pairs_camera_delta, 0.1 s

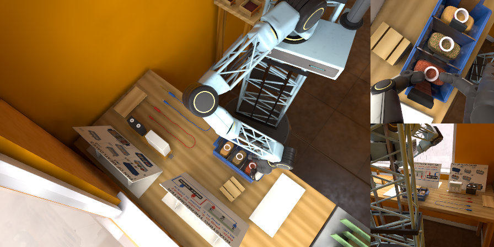R 348 215 1470, -27 26 93, 25 -91 32, 31, tips 0 -28 158, 30 123 159, 0 25 161, -30 120 161. Base. Camera 1526, -6 -39 -92

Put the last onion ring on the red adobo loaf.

position x=+0 y=+0 z=+0 grip=+1 thumb thumb_x=+0 thumb_y=+0 thumb_z=+0 index index_x=+0 index_y=+1 index_z=-1 middle middle_x=+0 middle_y=+0 middle_z=+0 ring ring_x=+0 ring_y=+4 ring_z=-3 | base forward=+0 left=+0 turn_left=+0.0
